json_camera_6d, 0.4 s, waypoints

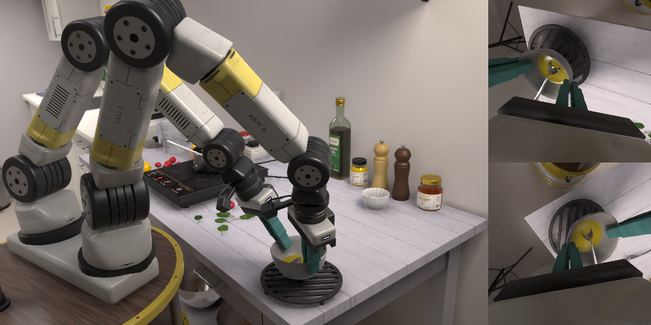R 140 215 907, 10 82 57, -37 -50 78, 5. L 92 184 1004, 52 81 28, -46 0 89, 7. Camera 577, -6 -95 -32
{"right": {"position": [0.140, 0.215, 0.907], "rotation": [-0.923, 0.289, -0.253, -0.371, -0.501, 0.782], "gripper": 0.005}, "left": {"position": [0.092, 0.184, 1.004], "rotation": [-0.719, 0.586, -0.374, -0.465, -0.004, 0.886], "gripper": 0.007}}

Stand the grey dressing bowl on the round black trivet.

{"right": {"position": [0.141, 0.224, 0.910], "rotation": [-0.921, 0.293, -0.256, -0.375, -0.495, 0.784], "gripper": 0.000}, "left": {"position": [0.093, 0.194, 1.006], "rotation": [-0.718, 0.587, -0.375, -0.468, -0.009, 0.884], "gripper": 0.000}}
